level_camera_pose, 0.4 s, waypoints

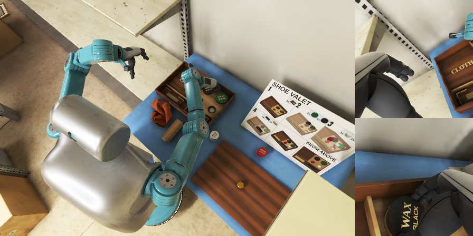R 81 949 608, -2 99 17, 100 3 -5, 63, tips 15 7 124, 21 85 125, 4 85 125. L -250 661 563, 0 100 0, -47 0 -88, 96, tips 15 12 123, 21 -106 124, 4 -106 125. Base. Camera 987, -10 91 41, 99 11 0
R520737402498599517600503495063t500500500i500500500m500500500 L438665391500600500453500412096t500500500i500500500m500500500 B500500500

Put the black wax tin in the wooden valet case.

R520739402498599517600503495048t502514499i499491500m501496500
